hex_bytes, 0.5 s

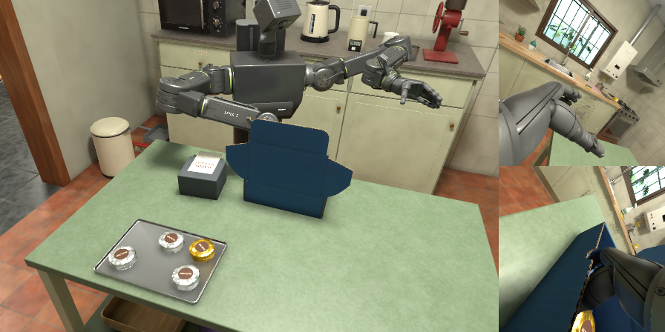R 136 674 871, -10 95 -29, 94 0 -34, 62, tips 13 2 105, 18 77 106, 3 77 105, -10 70 102, -23 72 92. L 497 423 952, -5 21 -98, -99 10 7, 81, tips 13 10 103, 18 -89 104, 3 -89 105, -11 -90 102, -24 -88 86. Base. Camera 697, 1 57 82, 100 -2 0

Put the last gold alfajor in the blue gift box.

8008008008008008001638007B780080183D7FF7FF8518007FF8948007FE8857DA800800800800800800000800800800800800800800800800800800800800800800800800800
